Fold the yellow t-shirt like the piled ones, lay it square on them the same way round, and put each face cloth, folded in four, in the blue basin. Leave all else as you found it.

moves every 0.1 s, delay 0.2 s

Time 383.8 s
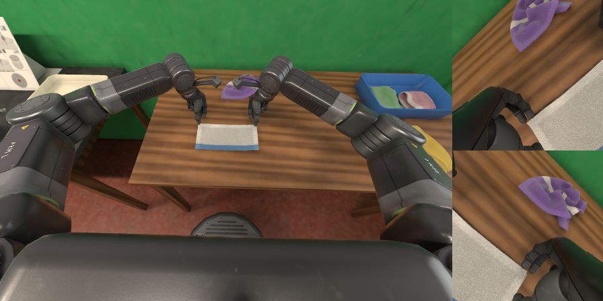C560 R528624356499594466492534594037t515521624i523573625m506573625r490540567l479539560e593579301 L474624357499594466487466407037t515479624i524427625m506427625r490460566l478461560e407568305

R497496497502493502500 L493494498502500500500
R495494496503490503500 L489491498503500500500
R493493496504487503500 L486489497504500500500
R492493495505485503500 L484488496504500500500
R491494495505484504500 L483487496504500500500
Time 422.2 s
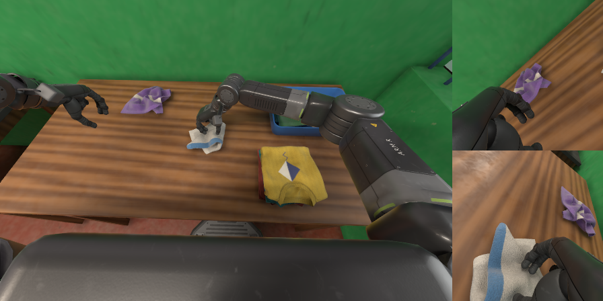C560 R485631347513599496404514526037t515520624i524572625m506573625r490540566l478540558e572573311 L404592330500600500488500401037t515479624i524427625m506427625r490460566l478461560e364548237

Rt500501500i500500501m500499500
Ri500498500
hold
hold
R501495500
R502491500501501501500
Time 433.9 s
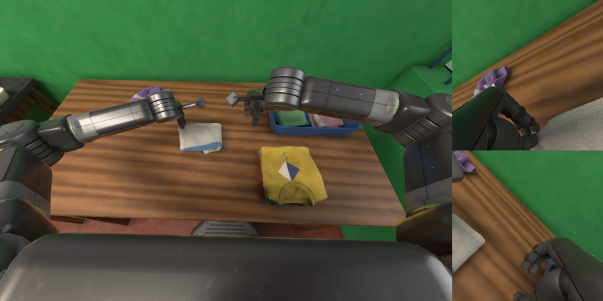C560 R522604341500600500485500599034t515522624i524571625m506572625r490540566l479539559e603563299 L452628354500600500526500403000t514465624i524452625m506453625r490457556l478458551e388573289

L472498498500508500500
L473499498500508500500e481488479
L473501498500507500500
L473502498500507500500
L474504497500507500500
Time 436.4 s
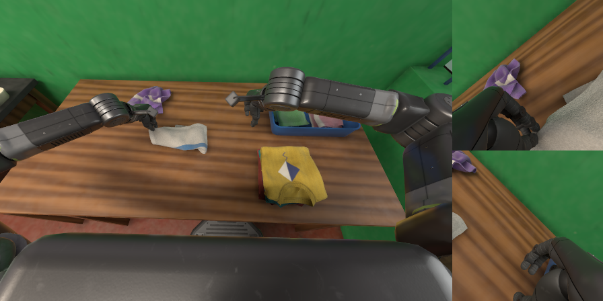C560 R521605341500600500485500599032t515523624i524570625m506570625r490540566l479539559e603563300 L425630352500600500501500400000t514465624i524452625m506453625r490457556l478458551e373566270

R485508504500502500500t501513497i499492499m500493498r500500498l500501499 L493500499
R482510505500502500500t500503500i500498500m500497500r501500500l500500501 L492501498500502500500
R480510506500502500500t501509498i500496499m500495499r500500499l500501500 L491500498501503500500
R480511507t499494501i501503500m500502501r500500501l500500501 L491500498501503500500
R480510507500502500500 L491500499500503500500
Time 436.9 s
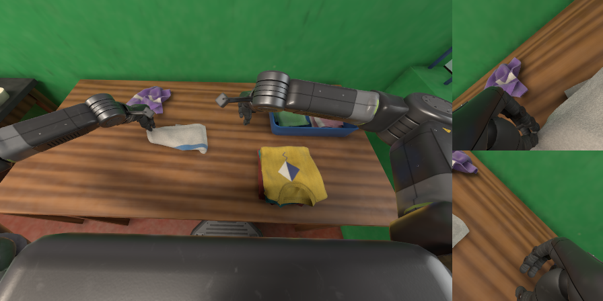C560 R514609344500600500487500599019t516531623i523565625m506566625r490540565l478539559e595566304 L422630352500600500498500400000t514465624i524452625m506453625r490457556l478458551e371565268

R481511506i500503501m500502501e478504509 L492501499500503501500
R481510506501502500500l501500500e479503508 L492500499500503500500
R483509506501502500500 L493500498500503500500
R484508505 L493500499
R488507504500501500500 L495500499500502500500
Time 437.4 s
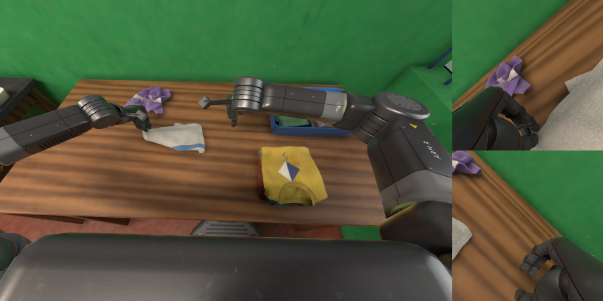C560 R504614348500600500490500600026t515526624i524568625m506567625r490540566l479539560e585569308 L418631352500600500493500400000t514465624i524452625m506453625r490457556l478458551e370563265

R492504502 L497499499
hold
hold
L501499499
hold
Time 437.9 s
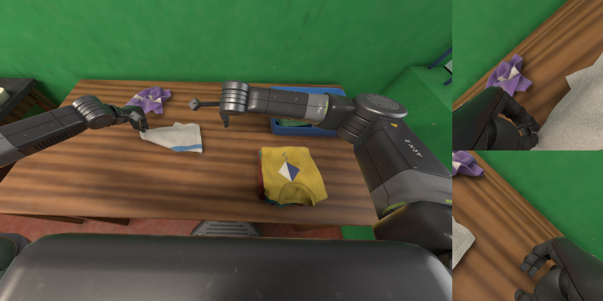C560 R500617349500600500491500600026t515526624i524568626m506567626r490540566l479539559e580571309 L416632351501600500491500400000t514465624i524452625m506453625r490457556l478458551e370563264

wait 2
R503497499 L504492499
R506495498 L507485499500499501500
R510493497 L511475500
R513491496 L514469501500498500500
R516490496 L518464502500498500500
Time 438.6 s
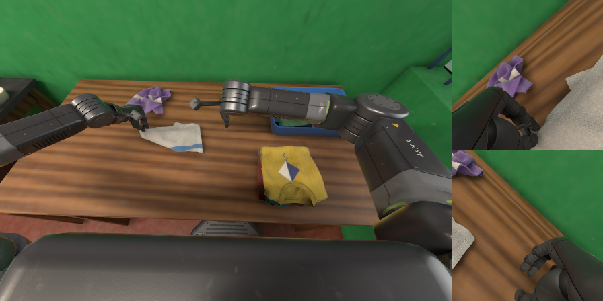C560 R501616349500600500491500600026t515526624i524568626m506567626r490540566l479539559e582570309 L417629351500600500492500400000t514465624i524452625m506453625r490457556l478458551e370562265

R518489495 L520462503500497500500e503491511
R519489495 L521461504500497500500
R520488495 L522461505500497500500
R520488495 L523462505500496500500
R520488495 L524462506500495500500
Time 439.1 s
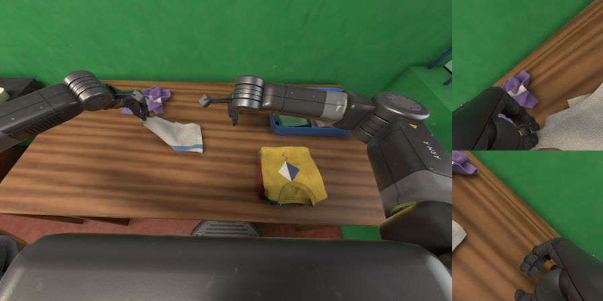C560 R509612347500600500492500600026t515526624i524568626m506567626r490540566l479539559e590568306 L426611353500600500496500400000t514465624i524452625m506453625r490457556l478458551e372559271

R520488494e518491493 L524463507500494500500
R521487494e519490492 L525462509500494500500
R522488494e520492490 L525464510500493500500
R522487494e519493489 L526464511500493500500
R522488494e520494488 L528465512500493501500
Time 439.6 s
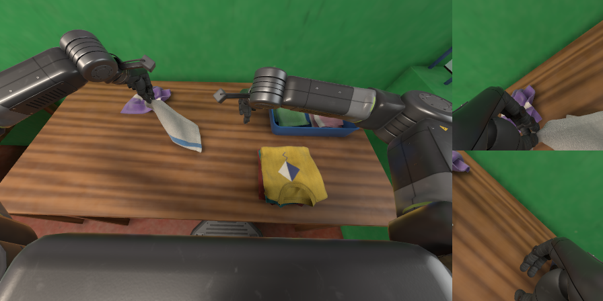C560 R519606345500600500491500600026t515526624i524568626m506567626r490540566l479539559e599564302 L437593357500600500506500400000t514465624i524452625m506453625r490457556l478458551e379555283

R522488493e519493488 L528466513500493501500
R522489493e519493487 L528467513500493500500
R522489493 L529468513500493500500
R521490494 L529469513500493500500
R522490493 L530471513501493500500e535479524
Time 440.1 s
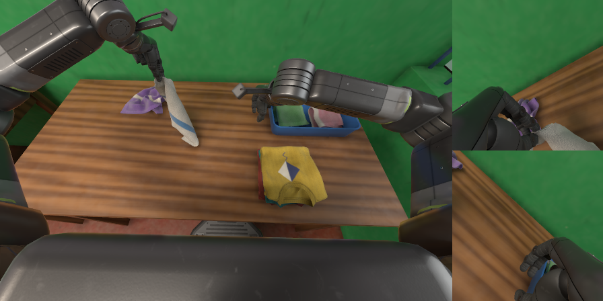C560 R529601342500600500491500600026t515526624i524568626m506567626r490540566l479539559e609560296 L450577364500600499518499402000t514465624i524452625m506453625r490457556l478458551e392548298

R522490493 L530472514501493500500
R522491493 L531473514501493500500
R522492493 L532474515500493500500
R522492494 L532475515500492500500
R521492493 L533477516500493500500
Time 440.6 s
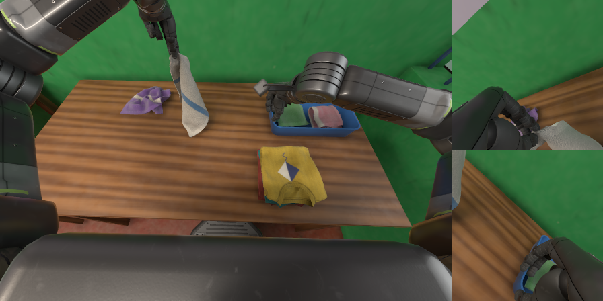C560 R540597339500600500491500600026t515526624i524568626m506567626r490540566l479539559e617558288 L465563372500600500530500405000t514465624i524453625m506453625r490457556l478458551e410539309

R521492493 L534478516501493500500
R520493493 L532480515501493500500
R518494494 L529482514501494500500
R513495495 L522486511501495500500
R509496496 L515490508
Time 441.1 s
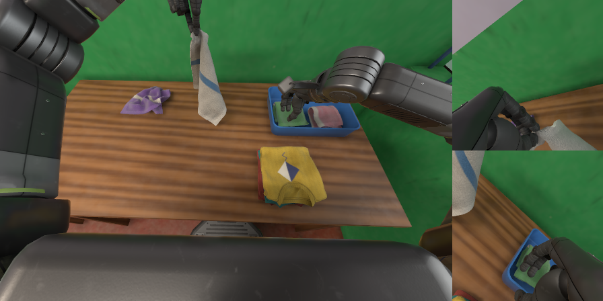C560 R550593336500600500491500600026t515526624i524568626m506567626r490540566l479539559e624556278 L481553380500600499541500409000t514465624i524453625m506453625r490457556l478458551e433531314

R504497497 L507494504501498500500
hold
hold
hold
hold
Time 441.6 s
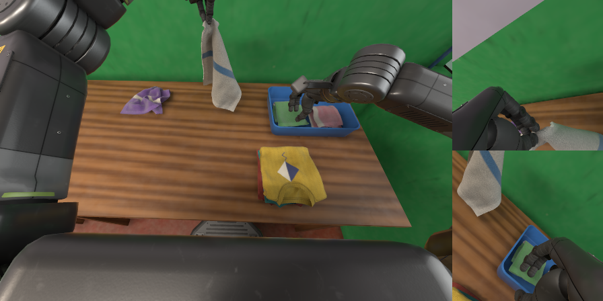C560 R554592335500600500491500600026t515526624i524568626m506567626r490540566l479539559e626556276 L487549383500600500545500411000t514465624i524453625m506453625r490457556l478458551e440529314

hold
hold
R498499499 L497499498
R497499499
hold
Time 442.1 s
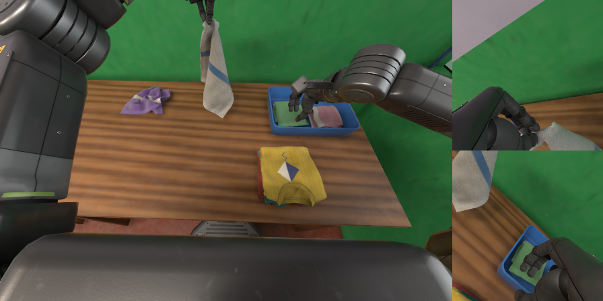C560 R554592335500600500491500600026t515526624i524568626m506567626r490540566l479539559e626556276 L487549383500600500545500411000t514465624i524453625m506453625r490457556l478458551e439529314

hold
hold
hold
hold
hold
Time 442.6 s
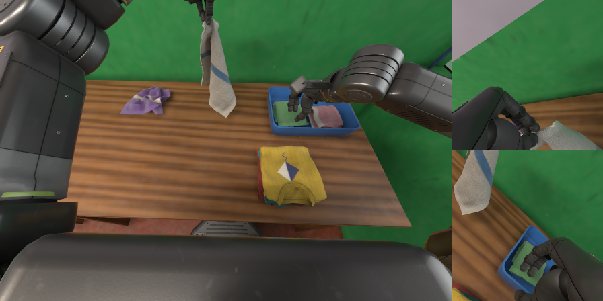C560 R553592335500600500491500600026t515526624i524568626m506567626r490540566l479539559e626556276 L487549383500600500545500411000t514465624i524453625m506453625r490457556l478458551e439529314

hold
hold
hold
hold
hold
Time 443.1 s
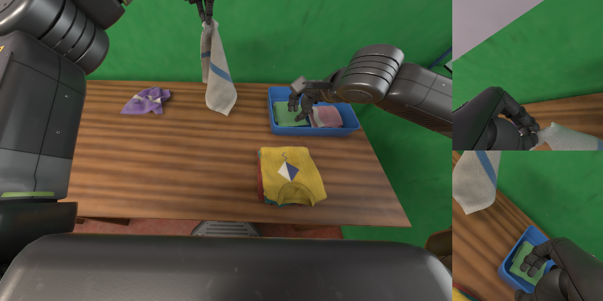C560 R553592335500600500491500600026t515526624i524568626m506567626r490540566l479539559e626556276 L487549383500600500545500411000t514465624i524453625m506453625r490457556l478458551e439529314

hold
hold
hold
hold
hold
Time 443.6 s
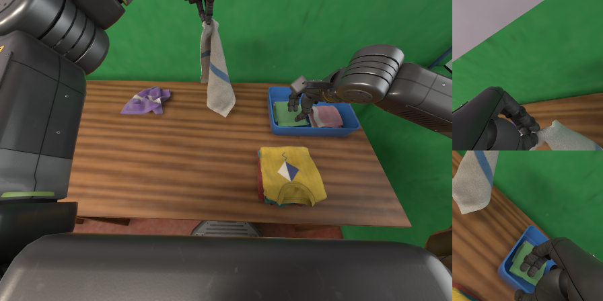C560 R553592335500600500491500600026t515526624i524568626m506567626r490540566l479539559e626556276 L487549383500600500545500411000t514465624i524453625m506453625r490457556l478458551e439529314

hold
hold
hold
hold
hold
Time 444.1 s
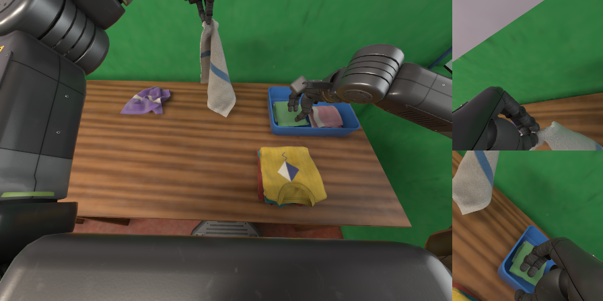C560 R553592335500600500491500600026t515526624i524568626m506567626r490540566l479539559e626556276 L487549383500600500545500411000t514465624i524453625m506453625r490457556l478458551e439529314

hold
hold
hold
hold
hold
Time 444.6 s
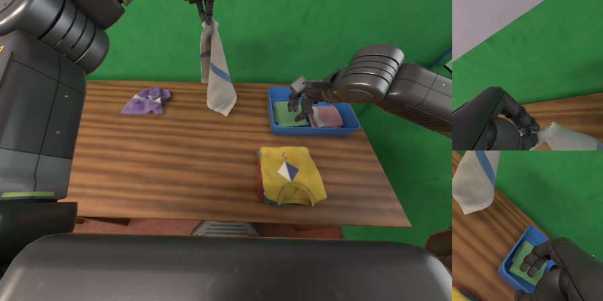C560 R553592335500600500491500600026t515526624i524568626m506567626r490540566l479539559e626556276 L487549383500600500545500411000t514465624i524453625m506453625r490457556l478458551e439529314

hold
hold
hold
hold
hold
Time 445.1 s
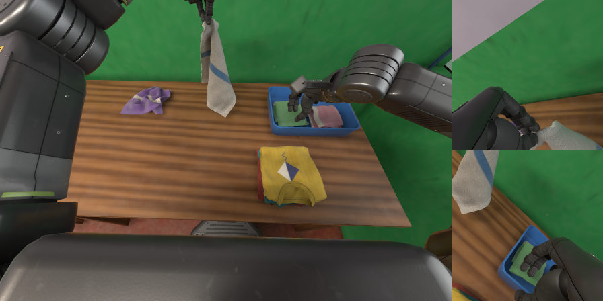C560 R553592335500600500491500600026t515526624i524568626m506567626r490540566l479539559e626556276 L487549383500600500545500411000t514465624i524453625m506453625r490457556l478458551e439529314

hold
hold
hold
hold
hold
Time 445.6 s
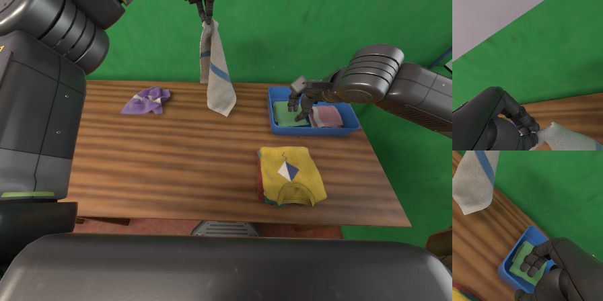C560 R553592335500600500491500600026t515526624i524568626m506567626r490540566l479539559e626556276 L487549383500600500545500411000t514465624i524453625m506453625r490457556l478458551e439529314

hold
hold
hold
hold
hold
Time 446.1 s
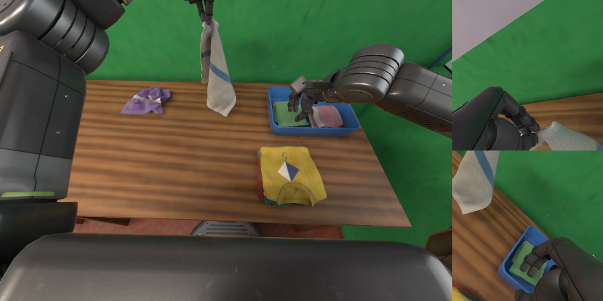C560 R553592335500600500491500600026t515526624i524568626m506567626r490540566l479539559e626556276 L487549383500600500545500411000t514465624i524453625m506453625r490457556l478458551e439529314

hold
hold
hold
hold
hold
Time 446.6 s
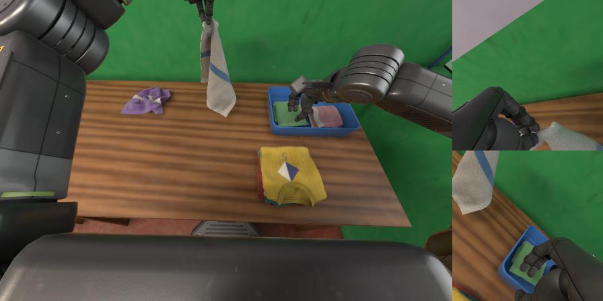C560 R553592335500600500491500600026t515526624i524568626m506567626r490540566l479539559e626556276 L487549383500600500545500411000t514465624i524453625m506453625r490457556l478458551e439529314

hold
hold
hold
Re499508501
Re498515501
Re496519502
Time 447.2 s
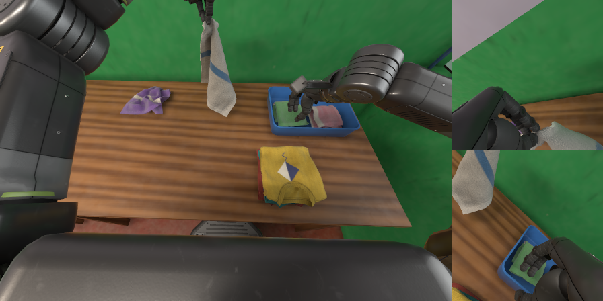C560 R553592335500600500491500600026t515526624i524568626m506567626r490540566l479539559e626557276 L487549383500600500545500411000t514465624i524453625m506453625r490457556l478458551e439529314

Rm500501500e496519502
R498499499501502501500t500494501i500506500m500507500 L499500499500499500500
R497499499502503502500t500492501i500508500m500508500 L499499499500498500500
R495498499504506504500m500507500 L500497498500497500500
R493499498505508506500t500496500 L501497497500496500500
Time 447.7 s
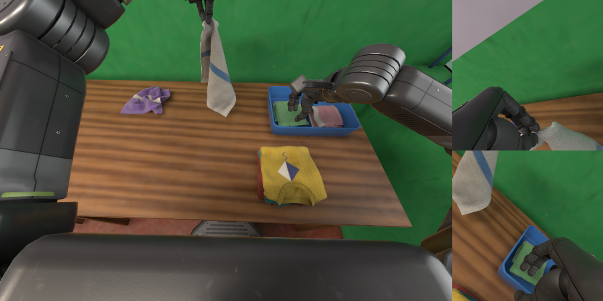C560 R553592335499600501493499600036t515522625i524572626m506573626r490540566l479539559e624563277 L487549383500600500546500411000t514465624i524453625m506453625r490457556l478458551e440529314

R490499498506510508500 L502498496500495500500e507494499
R488499498506511509500 L502498497500495500500
R486499498507512509500 L501497497500494500500
R485500498507512509500 L501497497500494499500
R484500498507512509500 L501498497500494500500
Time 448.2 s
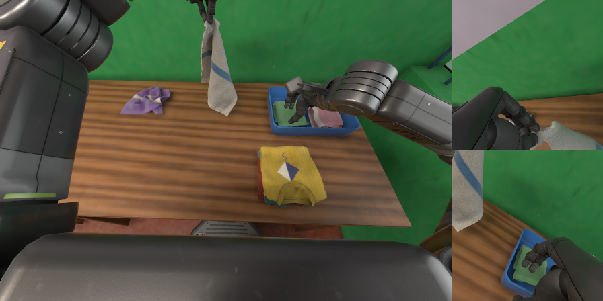C560 R548592335487598512511490599043t515518625i524576626m506576626r490540566l479539559e623567277 L488549382500600500553500415000t514464624i524453625m506453625r490457556l478458551e442527314

R483499498507512509500 L502498497500494500500
R483499498507512509500 L502498497500494500500
R482500498508512509500 L502497497500494500500
R481501498508512509500 L502498497500494500500e510493498
R480501498507512509500 L502498497500494500500
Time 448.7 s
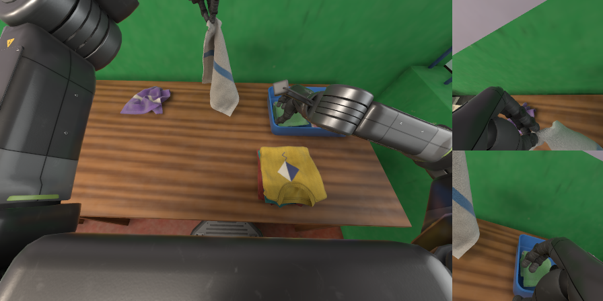C560 R540592336475593528534481592043t515518625i524576626m506576626r490540566l479539559e618574282 L489548381500600500561500421000t514464624i524453625m506453626r490457556l478458551e447526314

R478502500507512509500 L502498497501494500500
R475504501507512509500 L502498497501494500500
R474505502507512509500 L502498497500494500500
R473505502507512509500 L502497497500494500500
R473505502507512509500 L503497497500494500500e512495497
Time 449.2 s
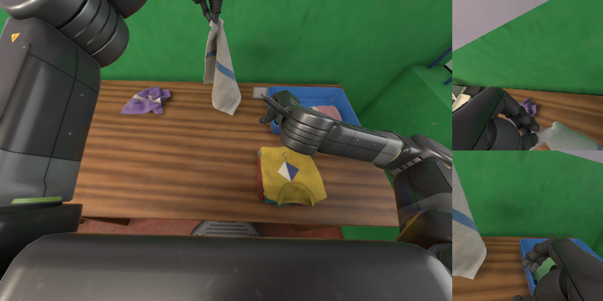C560 R529594337469584545555478580043t515518625i524576626m506576626r490540566l479539559e604584290 L491548380500600500569500428000t514464624i524453625m506453626r490457556l478458551e451524313

R473505502507512509500 L502498497500494500500
R472503503508511509500e455539498 L502498497500494500500e511494496
R475503503507511508500e448557482 L502498497500494500500
R478503503506512508500e449554477 L502497498500494500500
R480502504507512508500e456535482 L502498497500495500500e510495496
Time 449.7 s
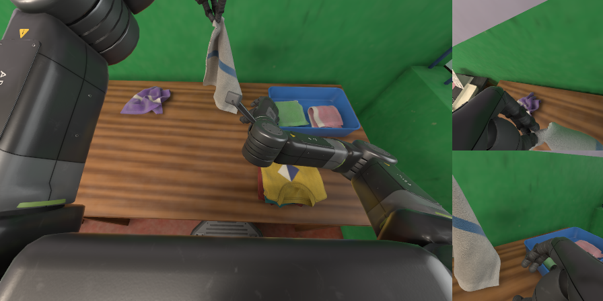C560 R516596339467572560573479565043t515518625i524576626m506576626r490540566l479539559e583601291 L493547380500600500576500435000t514464624i524453625m506453626r490457556l478458551e456522311

R478502505508512509500e462521489 L503498497500495500500e510494496
R478502506508512509500e465514493 L503498497500495500500e510495496
R478501506508512510500e465511494 L503498497500495500500e512498496
R478501507508512509500e464510492 L502498498500494500500e512499497
R478501508507512509500e465507494 L503498497500494500500
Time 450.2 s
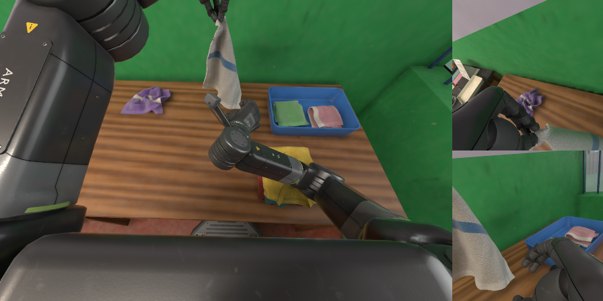C560 R506597342471559575587485546043t515518625i524576626m506576626r490540566l479539559e564613286 L494547379500600500581500442000t514464624i524453625m506453626r490457556l478458551e462520309

R479501509507512509500e468501498 L503497497501494500500
R481501509507512509500e473496503 L503498497501495500500
R482500509507511509500e475494504 L502498498500495500500
R484500508506509508500e478495502 L502498498500496500500
R488500506504507506500 L502498498500497500500
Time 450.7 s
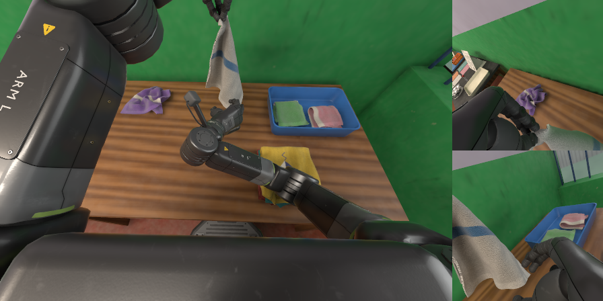C560 R496597348479546586596495526043t515518625i524576626m506576626r490540566l479539559e548613285 L496546378500600500587500450000t514464624i524453625m506453626r490457556l478458551e468520308

R492499503503505504500 L502498497500498500500
hold
hold
L500499499
hold
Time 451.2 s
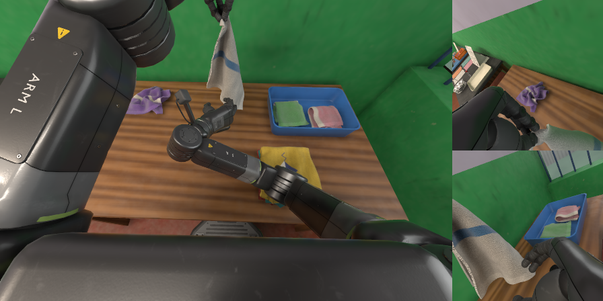C560 R493597350483541590598500518043t515518625i524576626m506576626r490540566l479539559e543612285 L497546378500600500588500453000t514464624i524453625m506453626r490457556l478458551e471520307

R500499500
hold
hold
hold
hold
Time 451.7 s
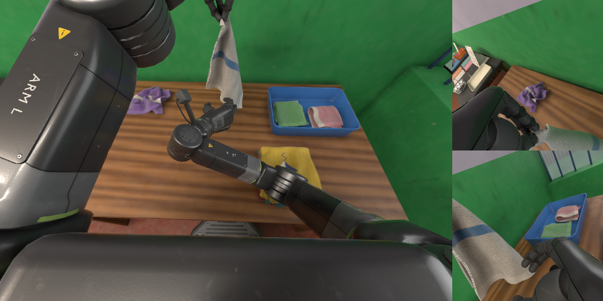C560 R493597350483541590598500519043t515518625i524576626m506576626r490540566l479539559e543612285 L497546378500600500588500452000t514464624i524453625m506453626r490457556l478458551e471520307

hold
hold
hold
hold
hold
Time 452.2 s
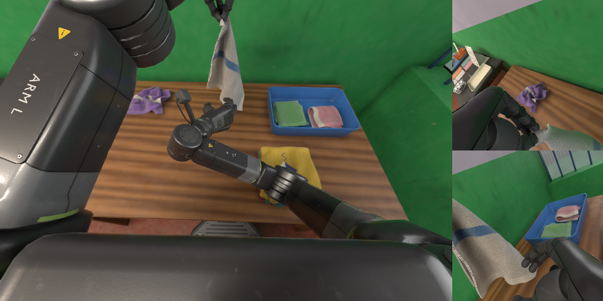C560 R493597350483541590598500519043t515518625i524576626m506576626r490540566l479539559e543612285 L497546378500600500588500452000t514464624i524453625m506453626r490457556l478458551e471520307

hold
hold
hold
hold
hold
